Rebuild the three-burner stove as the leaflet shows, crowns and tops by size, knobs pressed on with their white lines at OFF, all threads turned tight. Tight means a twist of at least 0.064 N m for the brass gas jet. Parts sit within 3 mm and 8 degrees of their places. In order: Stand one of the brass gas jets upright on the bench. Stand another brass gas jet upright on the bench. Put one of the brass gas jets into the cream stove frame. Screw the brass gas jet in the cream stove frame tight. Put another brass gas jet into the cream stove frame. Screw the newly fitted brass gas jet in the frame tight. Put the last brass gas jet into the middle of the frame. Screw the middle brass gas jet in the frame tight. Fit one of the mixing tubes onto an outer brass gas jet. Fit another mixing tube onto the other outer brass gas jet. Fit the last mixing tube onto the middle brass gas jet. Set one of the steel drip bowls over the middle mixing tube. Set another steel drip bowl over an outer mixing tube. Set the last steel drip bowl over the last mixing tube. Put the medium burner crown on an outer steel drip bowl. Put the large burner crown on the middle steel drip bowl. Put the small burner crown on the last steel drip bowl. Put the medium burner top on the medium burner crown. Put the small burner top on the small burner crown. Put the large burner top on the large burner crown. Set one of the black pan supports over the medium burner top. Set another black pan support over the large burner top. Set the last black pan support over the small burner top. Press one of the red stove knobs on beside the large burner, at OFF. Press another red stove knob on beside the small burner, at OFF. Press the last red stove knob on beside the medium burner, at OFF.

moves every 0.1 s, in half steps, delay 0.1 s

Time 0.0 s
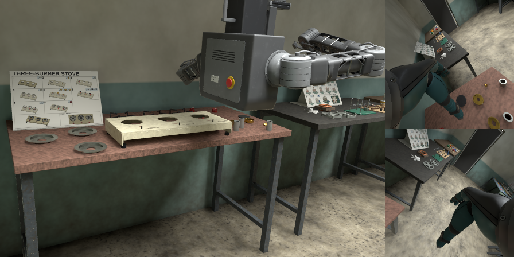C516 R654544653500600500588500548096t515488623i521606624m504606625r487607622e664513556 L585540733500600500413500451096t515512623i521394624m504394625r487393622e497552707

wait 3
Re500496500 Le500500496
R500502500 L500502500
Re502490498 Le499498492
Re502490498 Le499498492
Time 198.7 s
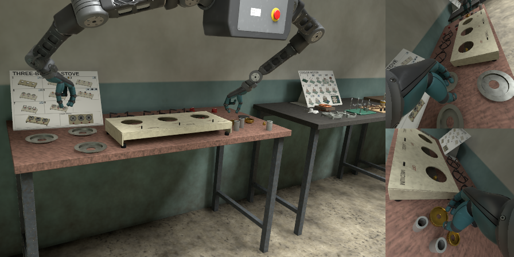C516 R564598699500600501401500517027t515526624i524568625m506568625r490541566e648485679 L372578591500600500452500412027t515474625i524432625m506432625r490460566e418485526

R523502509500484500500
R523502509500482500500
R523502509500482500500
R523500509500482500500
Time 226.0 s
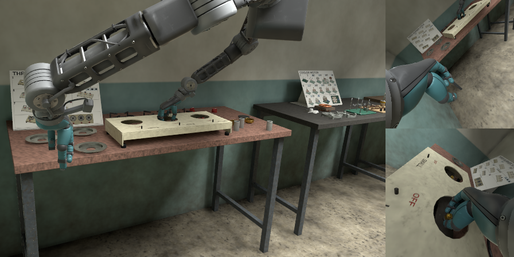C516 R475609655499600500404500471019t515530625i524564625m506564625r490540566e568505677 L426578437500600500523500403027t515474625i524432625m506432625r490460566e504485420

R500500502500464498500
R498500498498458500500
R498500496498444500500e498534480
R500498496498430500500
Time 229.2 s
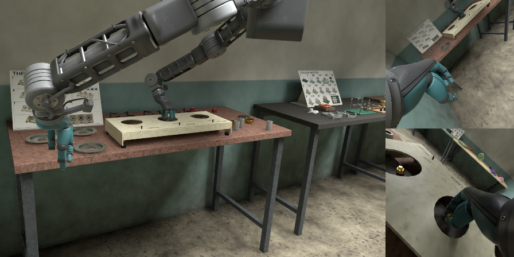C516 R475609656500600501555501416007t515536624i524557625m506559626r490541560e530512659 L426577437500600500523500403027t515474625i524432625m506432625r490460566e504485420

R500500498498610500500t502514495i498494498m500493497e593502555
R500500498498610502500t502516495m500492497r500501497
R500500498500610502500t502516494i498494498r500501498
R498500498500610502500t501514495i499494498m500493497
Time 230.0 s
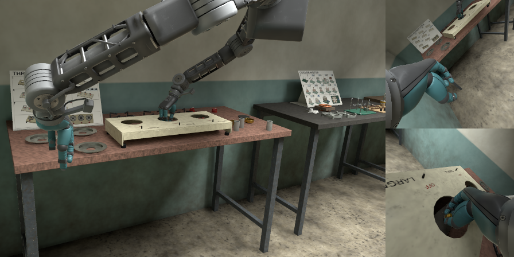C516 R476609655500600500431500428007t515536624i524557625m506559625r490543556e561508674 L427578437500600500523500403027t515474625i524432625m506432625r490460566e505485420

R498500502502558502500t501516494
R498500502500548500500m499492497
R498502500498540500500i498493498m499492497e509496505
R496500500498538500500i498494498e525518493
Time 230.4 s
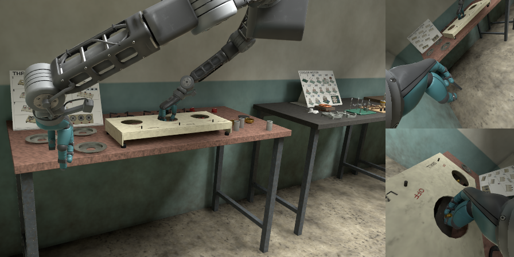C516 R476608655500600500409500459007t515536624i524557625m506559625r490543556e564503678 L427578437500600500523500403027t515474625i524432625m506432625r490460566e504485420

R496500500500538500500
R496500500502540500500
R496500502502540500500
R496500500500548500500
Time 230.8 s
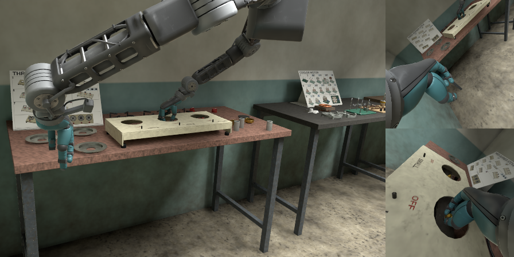C516 R476608655499600500401500484007t514536624i524556625m506558625r490543556e570507676 L427578437500600500523500403027t515474625i524432625m506432625r490460566e505485420

R496500500500566500500
R496500502500586500500
R496500504500600500500
R496500504502608500500
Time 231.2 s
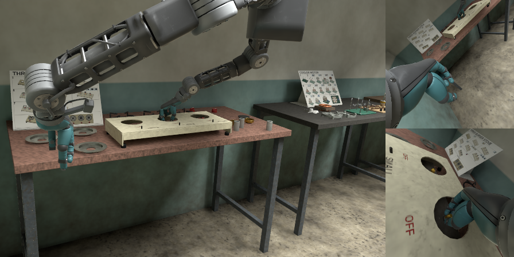C516 R475608655499600499405500530007t514535624i524556625m506558625r490543556e580520664 L427578437500600500523500403027t515474625i524432625m506432625r490460566e505485420

R499500506502612498500
R499500506502612498500
R499498506500612498500e434550387
R500498504502608498500
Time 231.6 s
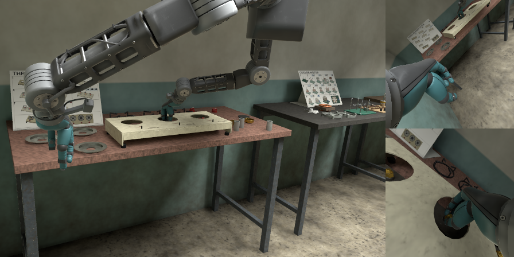C516 R475609655499600500450500587007t514535624i523556625m506558625r490543556e579537639 L427577437500600500523500403027t515474625i524432625m506432625r490460566e505485420

R500498504502586498500e429516442
R502498504502558498500
R502498504500530498500t504518494m500494497
hold
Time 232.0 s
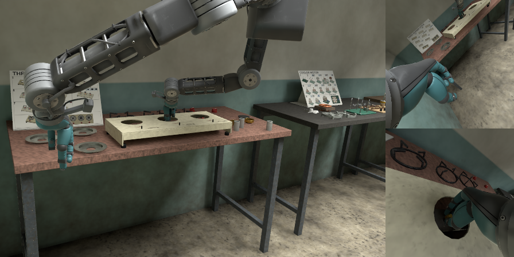C516 R475609655498600500500500600007t513535624i524556625m506558625r490543556e567541626 L427578437500600500523500403027t515474625i524432625m506432625r490460566e504485420

hold
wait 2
Rt502509498i499497499m500497499
Rt500499500i500499500m500499500
Rt500498500i500502500m500502500
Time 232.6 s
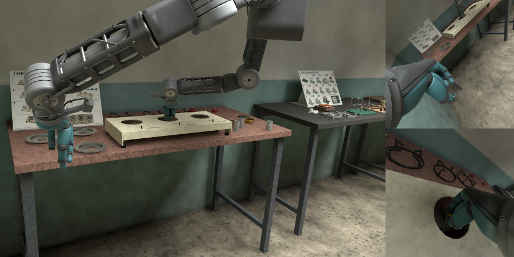C516 R475609655499600500502500600007t514535625i524556625m506558625r490543556e565542625 L427577437500600500523500403027t515474625i524432625m506432625r490460566e504485420

Rt500496500i500504500m500504500
Ri500505500m500505500
Rt500498499m500503500
hold
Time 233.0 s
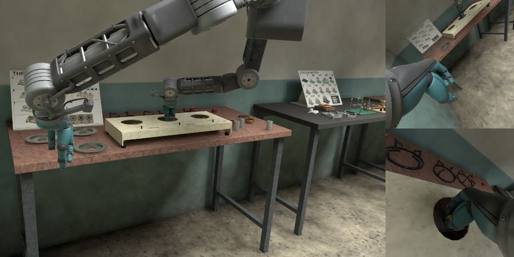C516 R475608655499600500503500600017t514530625i524561625m506563625r490543556e565542625 L426578437500600500523500403027t515474625i524432625m506432625r490460566e504485420

Rt500499500i500501500r500499502
R502502500500492500500t501499500i500502500r500499505
R500502500500478500500t501500500m500501500r500497507
R502502500500450500500r500498507
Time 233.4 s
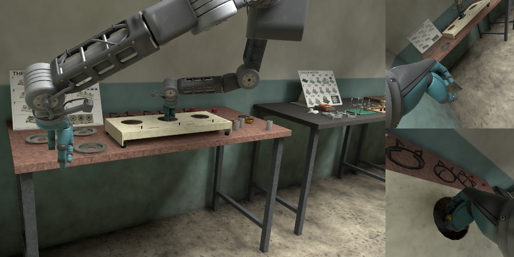C516 R475608655499600500499500600018t514529624i524562625m506563625r490542559e565542625 L426577437500600500523500403027t515474625i524432625m506432625r490460566e504485420

R500500500500420500500r500499505e565480569
R502500502500400500500r500500503
R502500502500392500500r500500502
R500500500500390500500e546436615
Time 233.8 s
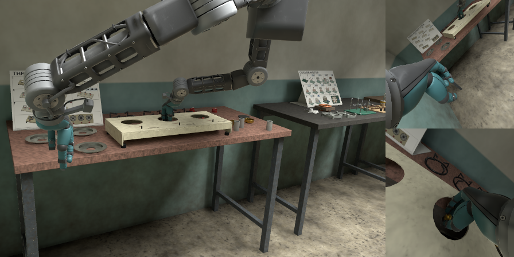C516 R475608656500600501447499585019t515529624i524563625m506564625r490540565e576538637 L427578437500600500523500403027t515474625i524432625m506432625r490460566e504485420

R500500500498390500500
R500500500498392500500
R500500498498400500500
R500500500498410500500
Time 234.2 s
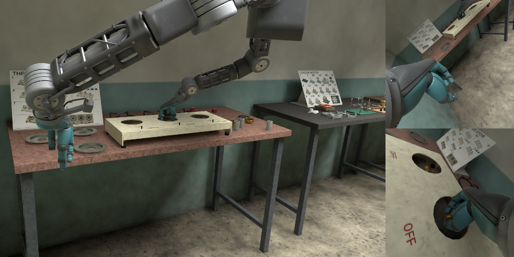C516 R475609655500600501403500526019t515530624i524563625m506564625r490540566e581524659 L426578437500600500523500403027t515474625i524432625m506432625r490460566e504485420

R500498504498432500500
R501498506498452500500
R502500500498462500500
R502500500498464500500e453450532
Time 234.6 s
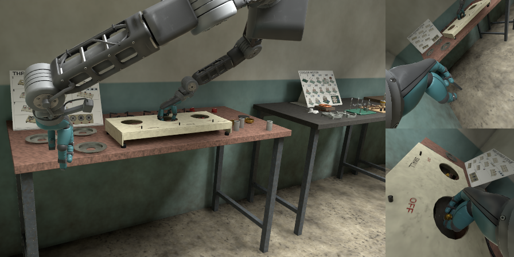C516 R475609655500600501402500479019t515530624i524563625m506564625r490540566e570508676 L426578437500600500523500403027t515474625i524432625m506432625r490460566e504485420

R500500502498466500500
R500498504500466500500
R500500502500464498500
R500500500500460498500
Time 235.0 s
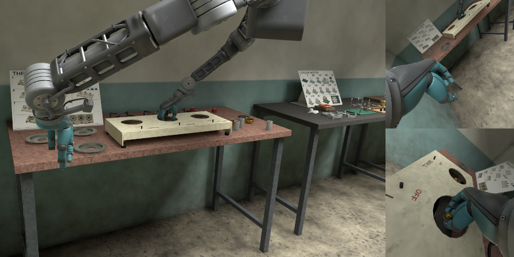C516 R475609656499600501408500460019t515530624i524563625m506564625r490540566e564502679 L426578437500600500523500403027t515474625i524432625m506432625r490460566e504485420

R498500498498446500500e500536480
R500498496498432500500
R500498498498420500500
R496498500500408502500
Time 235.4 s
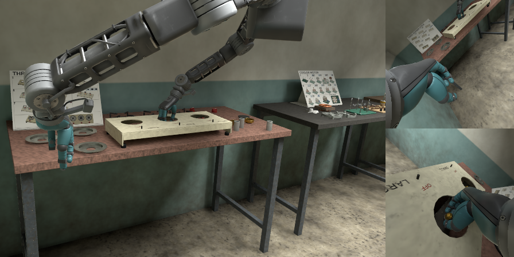C516 R476609655500600500431500428019t515530624i524563625m506564625r490540566e562506676 L427578437500600500523500403027t515474625i524432625m506432625r490460566e504485420

R496500500500398502500
R500500498500392500500
R500498500500390500500
R498498502502390500500
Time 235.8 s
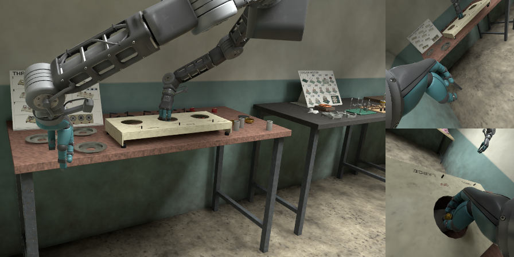C516 R475609655499600500493500400019t515530624i524563625m506564625r490540566e549511669 L426578437500600500523500403027t515474625i524432625m506432625r490460566e504485420

R498500502502390498500
R498500502504390498500
R498500502504396500500
R500500502504418500500
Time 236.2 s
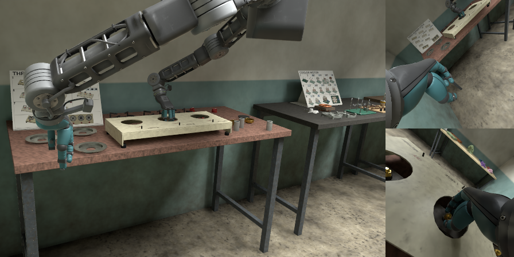C516 R475608655499600499563500422019t515530624i524563625m506564625r490540566e530512658 L426577437500600500523500403027t515474625i524432625m506432625r490460566e504485420

R502500502504446498500
R500500502502472498500
R500500502502490500500
hold
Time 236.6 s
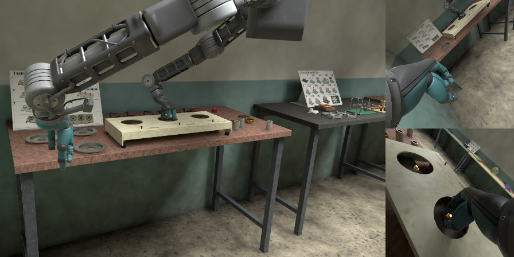C516 R475608655500600500585500448019t515530624i524563625m506564625r490540566e524511653 L426577437500600500523500403027t515474625i524432625m506432625r490460566e504485420

Rt500504500i500496500m500496500
hold
Rt500504500i500496500m500495500
Rt500504500i500496500m500495500
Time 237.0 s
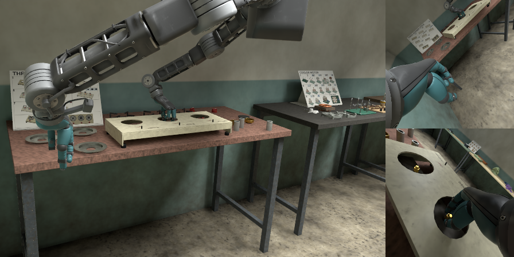C516 R475608655500600500585500448013t515533624i524560625m506561625r490540566e524511653 L426578437500600500523500403027t515474625i523432625m506432625r490460566e504485420

Rt500504500i500496500m501500500
Rt500499500i500495500
Rt500503499i499499500m500497499
Rt501509497i499497498m499493497r500500498
R498500500500504500500t501512496i499497498m499492497r500500497
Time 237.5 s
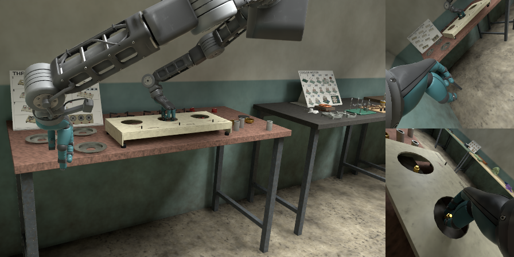C516 R475608655500600500585500447010t515533624i524557626m507560626r490540566e524511653 L426578437500600500523500403027t515474625i524432625m506432625r490460566e504485420

R498500500500516500500i499496498m500494498e501496506
R500500500500536500500t501510497m500494498r500500497
R500500500500568500500i499495499r500500497
R500500500500594500500
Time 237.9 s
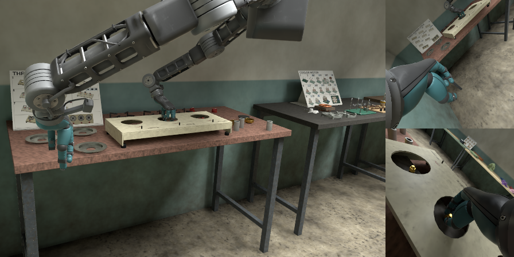C516 R475608655500600501579501438008t515536624i524558625m506559625r490540563e525511654 L426578437500600500523500403027t515474625i524432625m506432625r490460566e504485420

R500500500498606500500r500500497
R500500500498608502500t501510497e591500558
R500500500500610502500t501512496i498494497m500493497r500501497
R500500500500610500500t501513496i498493497
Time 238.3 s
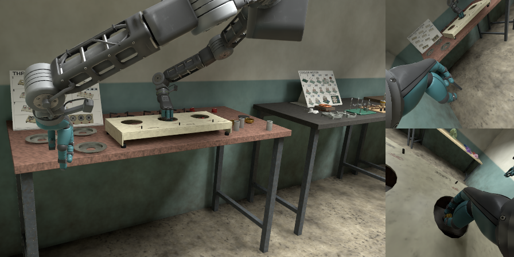C516 R475609655500600500522500402007t515535624i524557625m506558625r490540559e538512664 L426578437500600500523500403027t515474625i524432625m506432625r490460566e504485420

R500502500498610500500t501514495r500501498
R500500500498606502500r500501499e587480538
R498500500500594502500r500501499
R498500500500582500500
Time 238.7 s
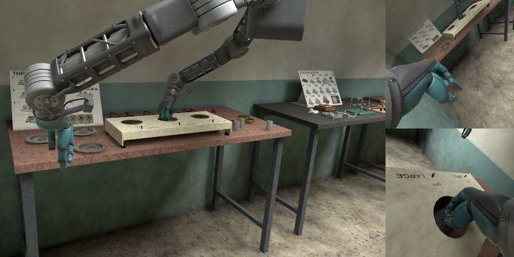C516 R476608655500600500442500418007t516536624i524557625m506558625r490542557e560508674 L427578437500600500523500403027t515474625i524432625m506432625r490460566e504485420

R498502500500572500500e523468523
R498502502500558500500
R498502502500548500500
R498502500500540500500e511494505
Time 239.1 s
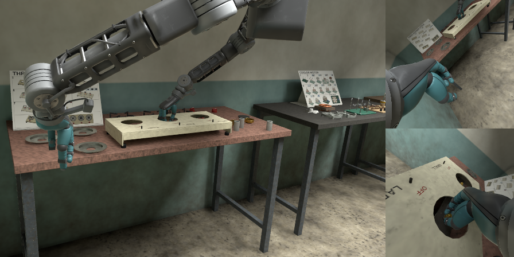C516 R476608655500600500412500452006t516536624i524557625m506557625r490542556e563502678 L427578437500600500523500403027t515474625i524432625m506432625r490460566e504485420

R498500500500538500500
R498500500500538500500e540534481
R498502500500538500500t499514496r500501499
R498502500500540502500t499513496i499494498m500495498
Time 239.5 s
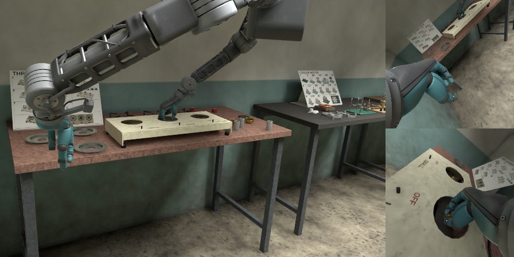C516 R475608655500600500404500473007t516535624i524557625m506557625r490542556e567505677 L427578437500600500523500403027t515474625i524432625m506432625r490460566e504485420

R498500500502546500500t500514496m500494498
R498500500502564500500t501515495
R496502500500584500500
R498502502500598500500m499494497
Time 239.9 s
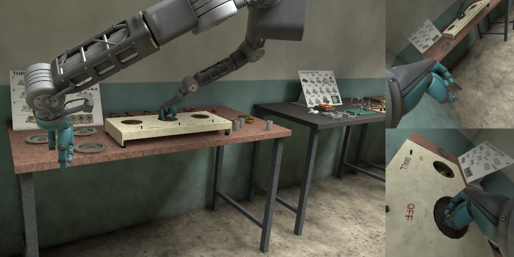C516 R475608655500600500401500513007t515535624i524556625m506557625r490543555e580520664 L427578437500600500523500403027t515474625i524432625m506432625r490460566e504485420

R498500504502606500500e512592378
R498500504502610500500
R498500504502612500500
R498500504502612498500e436552387
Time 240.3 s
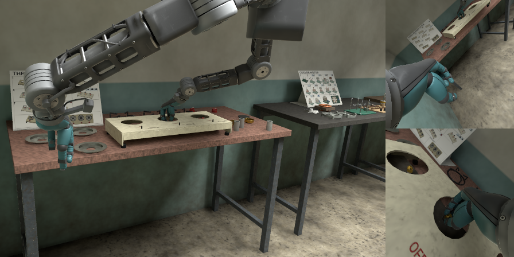C516 R475609655499600500427500568006t515535624i524556625m505557625r490543555e581533646 L427578437500600500523500403027t515474625i524432625m506432625r490460566e505485420

R498500504502608498500
R500498502502588498500e428518440
R500498502502560498500
R500500502500532498500
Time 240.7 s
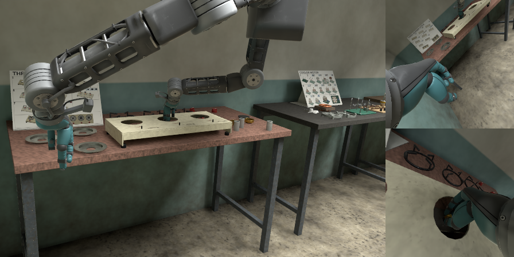C516 R475609655499600500489500599006t514535624i524556625m505557625r490543555e569541627 L426577436500600500523500403027t515474625i523432625m506432625r490460566e504485420

R500500502500512498500
hold
hold
Rt501509497i499497499m500497499
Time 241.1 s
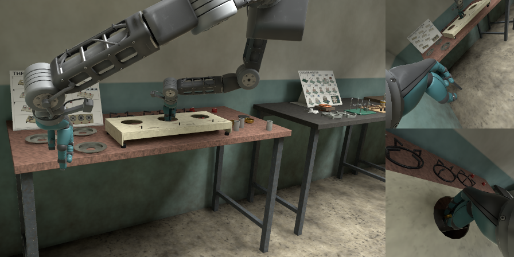C516 R475609655499600500503500600007t514534624i524556625m505557625r490543555e565542625 L426577437500600500523500403027t515474625i524432625m506432625r490460566e504485420

Rt500501500i500499500m500499500
Rt500498500i500502500m500502500
Rt500496500i500504500m500504500
Rt500497500i500505500m500505500
hold
Rt500499500
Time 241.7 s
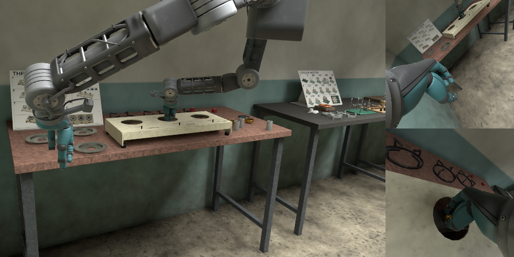C516 R475608656499600500503500600015t514530625i524560625m505561625r490543555e565542625 L426578437500600500523500403027t515474625i524432625m506432625r490460566e504485420

Ri500502500m500502500r500499503
R500500500500494500500i500502500r500499505
R500500500500478500500t501500500m501501500r500499505
R502500500500454500500m501501500r500499505
R502500500500424500500i499501500r500499505e562482567
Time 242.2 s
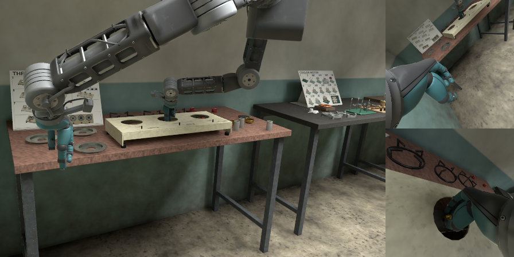C516 R475608655500600500497500600018t514530624i524563625m506563625r490542560e566541626 L426577437500600500523500403027t515474625i524432625m506432625r490460566e504485420

R502502502500402500500r500499505
R502500502500392500500r500499503
R500500500498390500500r500499502e548438613
R500500498498388500500
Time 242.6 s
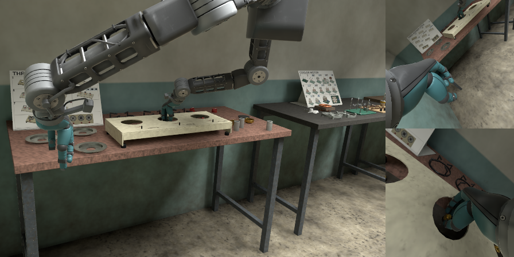C516 R476609656500600501441499581019t515529625i523564625m506564625r490541565e579536642 L427578437500600500523500403027t515474625i524432625m506432625r490460566e504485420

R500500500498392500500
R500500500498400500500
R500498500498410500500e450402603
R500498504498430502500
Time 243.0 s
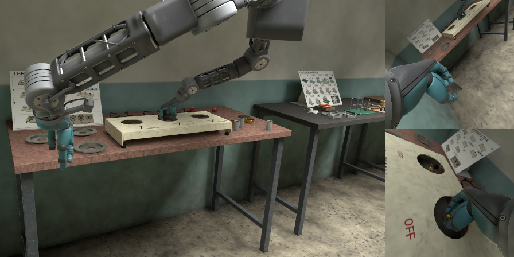C516 R475609655500600501401500512019t515530624i523564625m506564625r490540566e577516669 L427578437500600500523500403027t515474625i524432625m506432625r490460566e504485420

R501498506498450500500
R502500500496462500500
R500498500498464500500
R500500504500466500500
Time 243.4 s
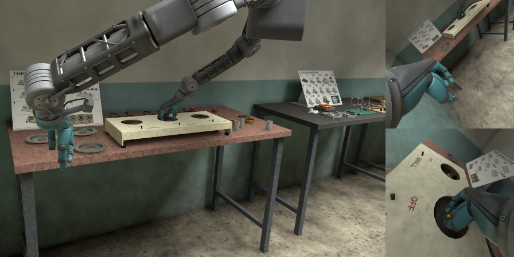C516 R476609655500600500402500480019t515530624i523564625m506564625r490540566e570507676 L426578437500600500523500403027t515474625i524432625m506432625r490460566e504485420

R500500504500466498500e463472514
R500500502500464498500
R498498498498460500500
R498500498498448500500e498530482
